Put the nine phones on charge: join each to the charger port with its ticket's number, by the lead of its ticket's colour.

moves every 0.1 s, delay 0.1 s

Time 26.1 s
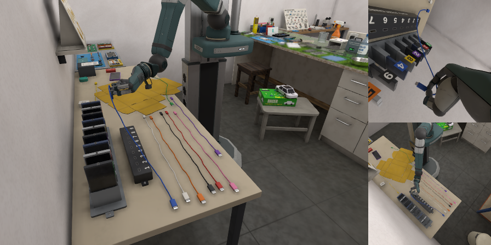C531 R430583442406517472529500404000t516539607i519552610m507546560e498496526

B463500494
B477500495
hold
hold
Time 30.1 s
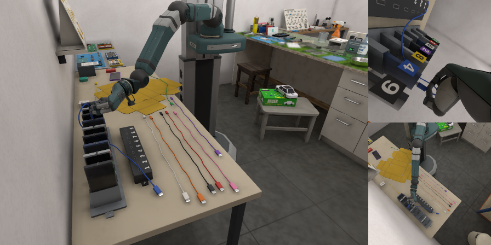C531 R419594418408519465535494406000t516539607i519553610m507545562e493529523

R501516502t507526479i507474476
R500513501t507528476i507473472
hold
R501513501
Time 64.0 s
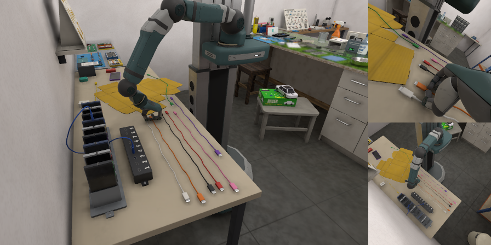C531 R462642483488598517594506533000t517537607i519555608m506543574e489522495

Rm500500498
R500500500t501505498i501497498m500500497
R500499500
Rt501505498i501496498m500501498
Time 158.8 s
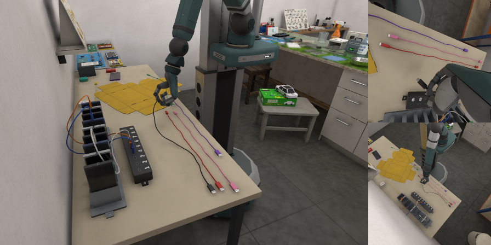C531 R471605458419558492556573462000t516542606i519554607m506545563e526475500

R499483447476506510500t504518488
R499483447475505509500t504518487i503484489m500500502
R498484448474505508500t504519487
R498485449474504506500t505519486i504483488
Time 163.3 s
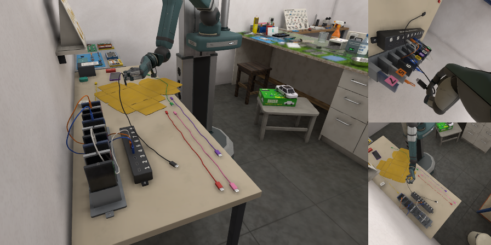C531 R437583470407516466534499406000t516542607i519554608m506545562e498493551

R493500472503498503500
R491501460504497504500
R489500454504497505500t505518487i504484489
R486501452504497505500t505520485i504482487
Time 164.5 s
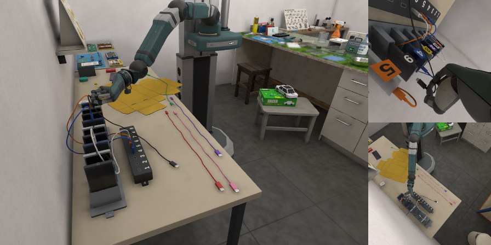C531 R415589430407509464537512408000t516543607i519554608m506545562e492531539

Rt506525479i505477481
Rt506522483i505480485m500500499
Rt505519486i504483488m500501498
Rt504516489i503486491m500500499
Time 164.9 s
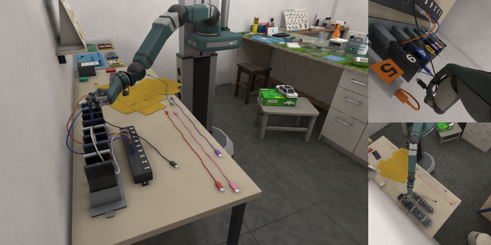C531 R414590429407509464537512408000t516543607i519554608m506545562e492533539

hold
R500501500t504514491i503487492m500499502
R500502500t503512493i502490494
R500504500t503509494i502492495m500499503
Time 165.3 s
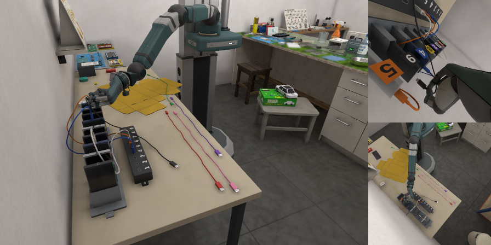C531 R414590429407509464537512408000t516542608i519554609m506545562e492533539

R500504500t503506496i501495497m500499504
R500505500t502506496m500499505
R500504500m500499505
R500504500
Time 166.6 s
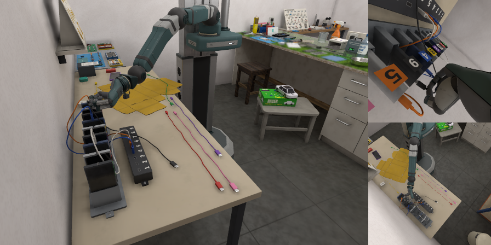C531 R414593429407509464537512408000t516542608i519554609m506543570e492535538

R501497501490502494500i502491494
R501498502489502493500t503511493i502490494m500501499
R500499502494501496500t503512493m500501498
R500501501t503512492i502489493m500500497
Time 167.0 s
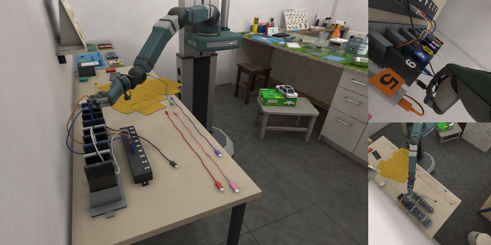C531 R415592429407512464536498407000t516542608i519554609m506544569e491535538

R500502500t503513492m500500497
R500503500
R500505500t503514491i501488492m500501498
R500506500i501487491
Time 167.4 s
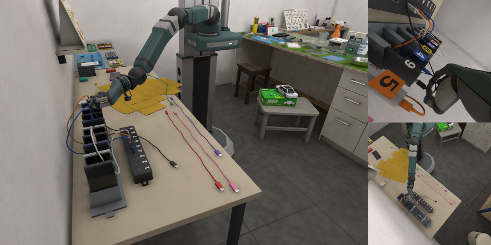C531 R414592429407512464536498407000t517542608i520554609m506544566e491536538

Rt503515490
Ri502486491m500500501
Rt504513492i502488493
Rt503510494i501491495m500499502
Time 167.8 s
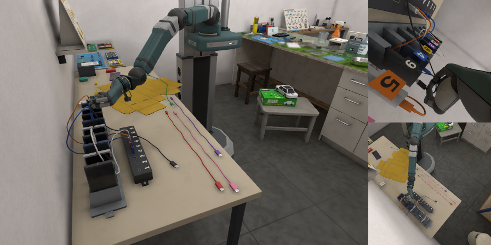C531 R414593429407512464536498407000t516542608i519554609m506545565e491537538

R500503500t503507495i501494496m500499503
R500499500500500500500t503506496i501495497m500499503
R500498500501500502500t503507496i501494497m500500503
R500498499503499504500i501493496
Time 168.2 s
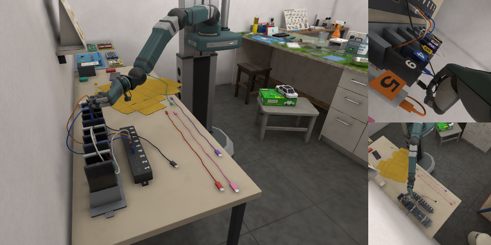C531 R414593429407512464536498407000t516542608i519554609m507543568e491536538

R500498499504499504500t503508495
R500500500t503509495i502492496m500500499
R500501500501500501500t503509494i502492495
R499502500t503510494i502491495m500500498
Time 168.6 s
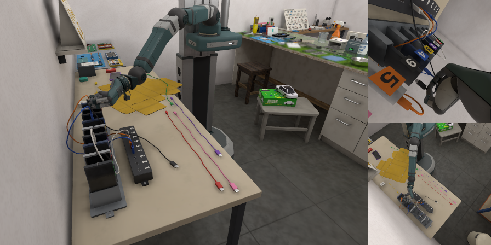C531 R414592429407509464536504407000t516542608i519554609m507544569e492536538

R500503500i501491494
R500505501t503511493i501490494
Rt503512493m500500499
Rt503512492i501489493
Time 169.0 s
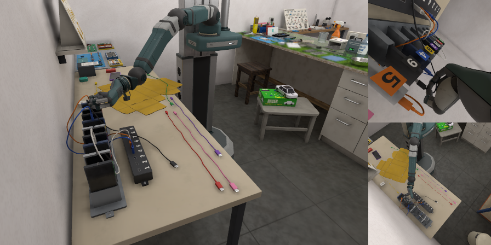C531 R414592429407508464536504407000t516542608i520554609m507544568e491537538

R501506500t503513492
Rt503513491i501488492
Rt503514491
Ri501487492m500500501
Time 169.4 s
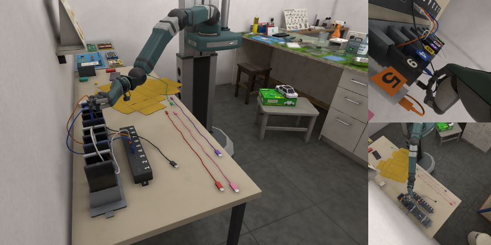C531 R414593429407509464536504407000t515542608i519554609m507544567e492537538

Rt505515490
Ri503486491
R500502500t505516489
R500499500
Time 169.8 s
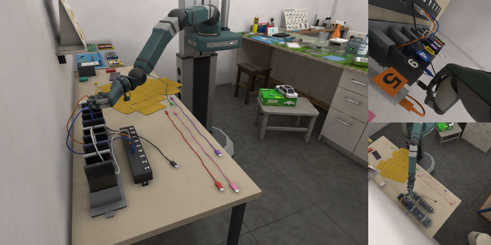C531 R414593429407509464536504407000t514542608i519554609m507544568e492537538

R500497500t505517488i503485489
R500495499i503484489
R500494500t506518487m500501498
R500493500t505516489i503485490m500500497
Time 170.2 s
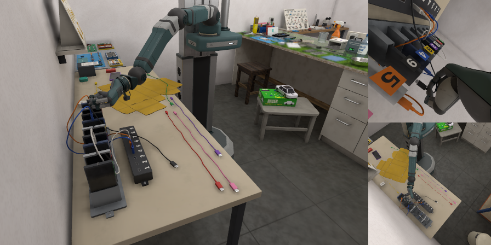C531 R414592429407509464536504407000t515542608i519554609m507544568e492536538

R500494500m500500497
Rm500500497
Rm500501498
hold
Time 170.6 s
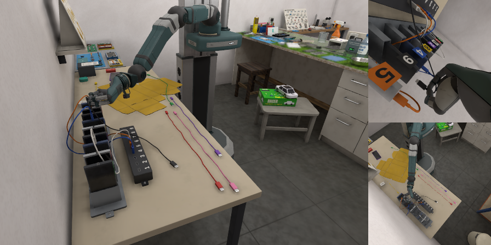C531 R414590429407509464536504407000t514542608i519554609m507544564e492534538

hold
hold
hold
hold
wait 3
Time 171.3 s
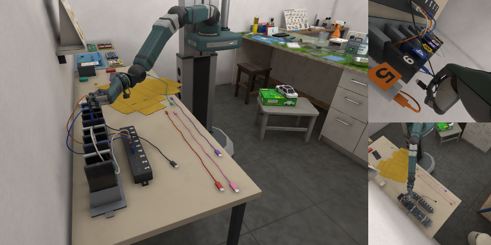C531 R414590429407509464536504407000t514542608i519554609m507545563e492534538

hold
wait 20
Rt505513492i503489493
Rt504510494i502491495m500500501
Rt504507496i501494497m500499502
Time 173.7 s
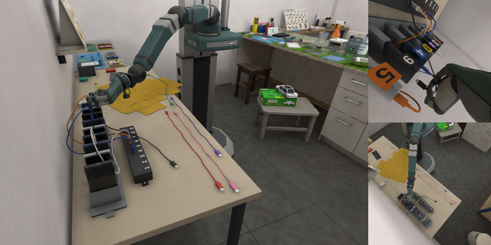C531 R414590429407509464536504407000t514542608i519554609m507545563e492534538

Rt504506496i501495497m500499504
R499502500
R499504499m500500504
R499505499
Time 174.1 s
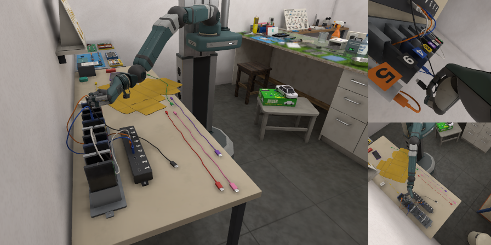C531 R414591429407509464536504407000t515541608i519554608m507544567e492536538

R500504499
R500504500m500500501
R500504500
R500504500
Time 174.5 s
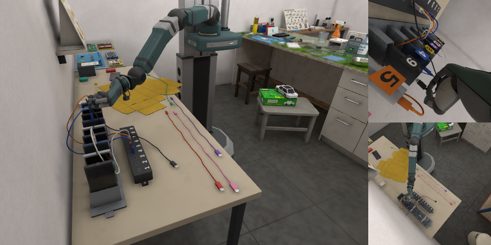C531 R414592428407509464536504407000t515541608i519554608m507544569e492538538

R500505501m500500501
R500505500
Rt503507496
hold
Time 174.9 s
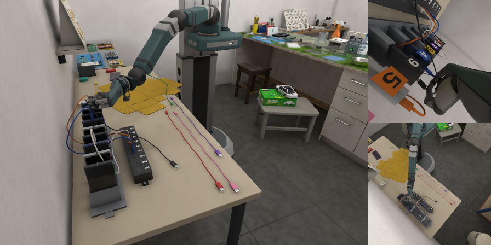C531 R414593428407509464536504407000t515541608i519554608m507544570e491539538

Rt503508496i501494497
Rt503509495
R500503500i501493496
R500501500t503510494
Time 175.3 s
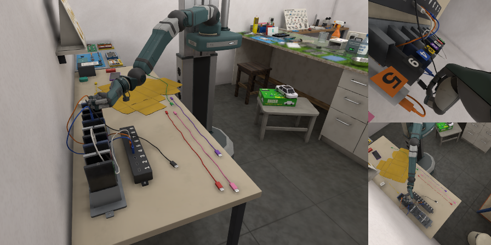C531 R414593428407509464536504407000t515541608i519554609m507544570e491539538

R500499500i502492495
R500496500
R500494500t504511493i502491495m500500499
R500494500t503512492i501491494
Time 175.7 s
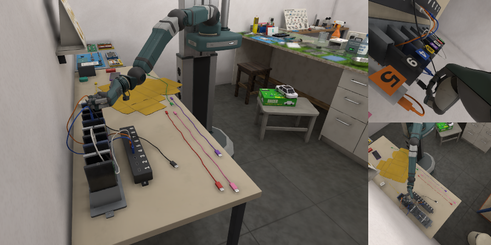C531 R414592428407509464536504407000t516541608i520554608m507544570e491537538

R500496500i500490494m500500497
Rt503513492
Rt503514491i499489493m500500497
Ri496491494m500501498
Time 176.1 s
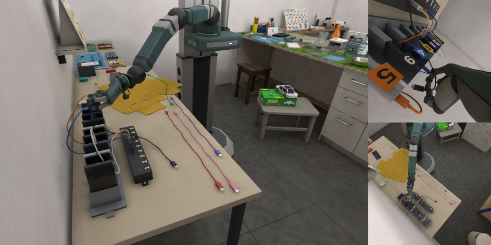C531 R414591428407509464536504407000t516543607i525552608m507544567e492536538

hold
Rt505513491i499488492m500501498
Rt506514491
Ri502487491
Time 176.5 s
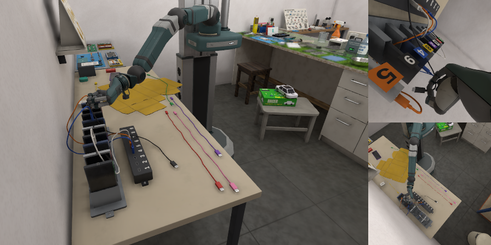C531 R414591428407509464536504407000t513543607i520553608m507545565e492536538

Rt507515490i502486491m500500499
Ri503486490
Rt508516489i503485490
Rt508517488i503485489
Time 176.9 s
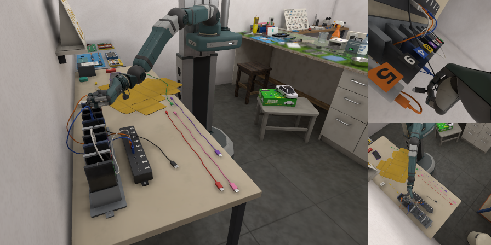C531 R414591428407509464536504407000t512543607i519553609m507545564e491536538

Ri503484489
Rt508518487i503484488
Ri503483488
Rt508519486i503483487
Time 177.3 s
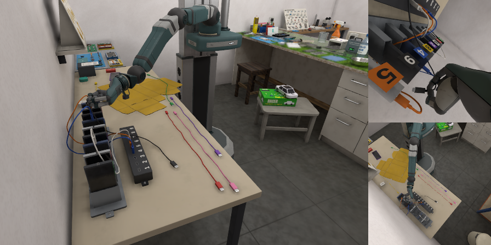C531 R414591428407509464536504407000t512543607i519553609m507545564e491536538

hold
Rt508520485i503482486
Ri504482486m500500499
Rt509521484i504481485
hold
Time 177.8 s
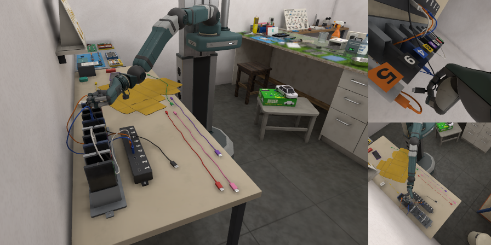C531 R414591428407509464536504407000t512543607i519553609m507545563e491536538

Rt509522484
Rt509522483i505480484
hold
Rt509523482i505479483
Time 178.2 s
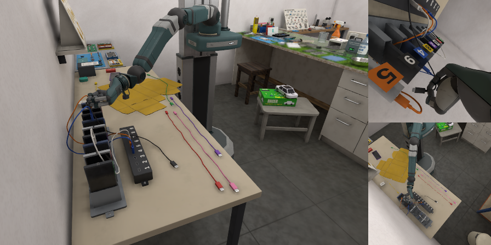C531 R414591428407509464536504407000t512544607i519553609m507545563e491536538

hold
Rt509524481i505478482
Rt510524480
Rt510525480i506478481
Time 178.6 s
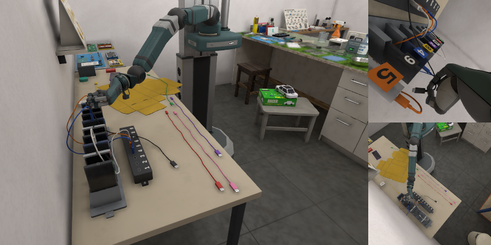C531 R414591428407509464536504407000t512544607i519553609m507545563e491536538

Rt510525479i506477480
hold
Rt510526478
Ri506476479
Rt510527477
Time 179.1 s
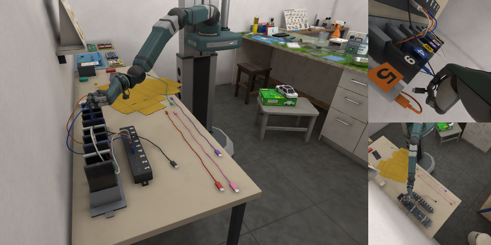C531 R414591428407509464536504407000t512544607i519553609m507545563e491536538

Rt511527477i507475478
Rt511527476
Rt511528475i507474476
hold
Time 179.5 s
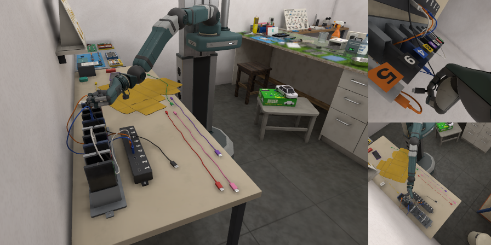C531 R414591428407509464536504407000t512544607i519553609m507545563e491536538

Rt511529474i507474475
hold
hold
hold
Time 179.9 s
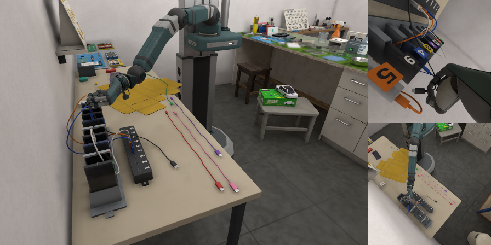C531 R414591428407509464536504407000t512545607i519553609m507545563e491536538

Rt511529473
hold
hold
Ri507473474
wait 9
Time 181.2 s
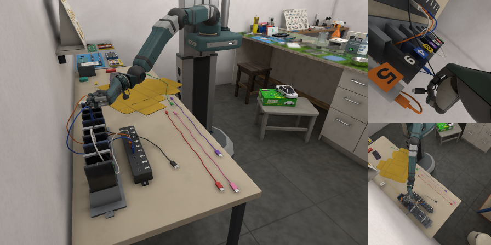C531 R414591428407509464536504407000t512545607i519553609m507545563e491536538

hold
hold
hold
hold
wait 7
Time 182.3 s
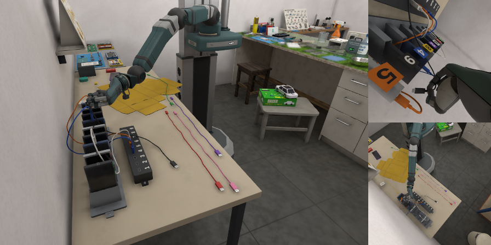C531 R414591428407509464536504407000t512545607i519553609m507545563e491536538

hold
hold
hold
hold
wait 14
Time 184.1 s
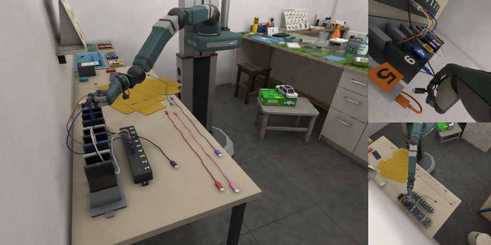C531 R414591428407509464536504407000t512545607i519553609m507545563e491536538

hold
hold
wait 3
R513497509500499500500
R527495518501498500500
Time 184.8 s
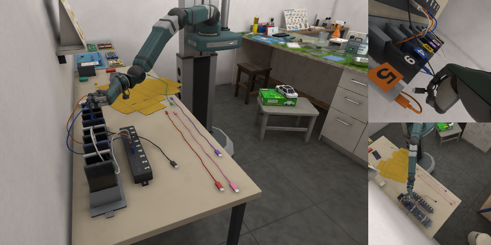C531 R414591429407509464536504407000t513545607i519553609m507545563e491536538

R536493528506498500500
R538496536511497499500
R535498542518497498500
R530501546524497497500
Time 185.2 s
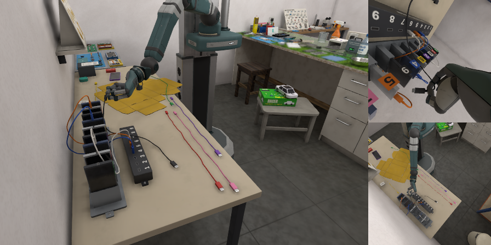C531 R430589442409514462540514409000t513545607i519553609m507545563e496514540

R524502546528496497500
R519504544529495497500
R517504544529494496500
R517504544529494495500
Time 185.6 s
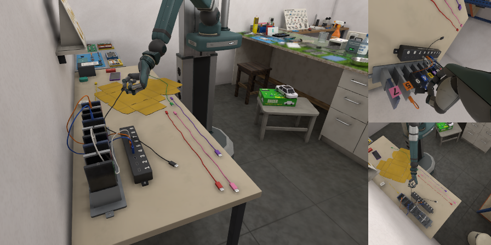C531 R440591461412531465547546425000t513545607i519553609m507545563e501494549

R517505543528493494500
R515507541528492493500
R512509539528491492500
R508511536527491491500
